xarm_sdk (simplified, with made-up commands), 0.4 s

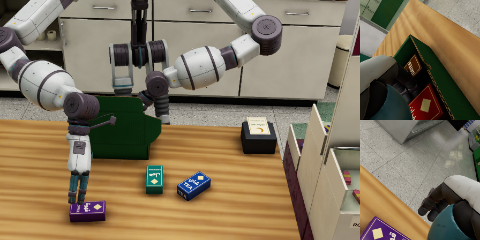R 819 -340 125, -3 -15 -99, 98 -19 0, 85, tips 22 5 154, 30 110 155, 6 111 155. L 496 -146 36, 34 -6 -94, 24 97 3, 68, tips 21 -13 153, 29 -102 155, 6 -102 155. Base. Camera 1943 -324 1152, -79 21 -58, 24 97 2
right.set_servo_cartesian([819.4, -340.1, 125.2, 179.8, 8.7, 79.3])
right.set_gripper_position(608)
right.move_thumb(21.7, 5.1, 153.5)
right.move_index(29.6, 110.4, 154.8)
right.move_middle(5.7, 110.8, 154.6)
left.set_servo_cartesian([496.0, -145.8, 36.1, 178.4, 20.2, 165.3])
left.set_gripper_position(486)
left.move_thumb(21.3, -13.5, 153.1)
left.move_index(29.4, -101.7, 154.6)
left.move_middle(5.6, -102.1, 154.9)
base.move(0.0, 0.0, 0.0)

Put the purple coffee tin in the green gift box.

right.set_servo_cartesian([819.4, -340.4, 125.3, 179.8, 8.7, 79.3])
right.set_gripper_position(606)
right.move_index(29.6, 110.6, 154.8)
right.move_middle(5.8, 110.4, 154.6)
left.set_servo_cartesian([493.5, -141.4, 47.7, 164.5, 20.0, 165.2])
left.set_gripper_position(489)
left.move_thumb(21.4, -12.6, 153.1)
left.move_index(29.4, -102.5, 154.6)
left.move_middle(5.7, -102.9, 154.9)
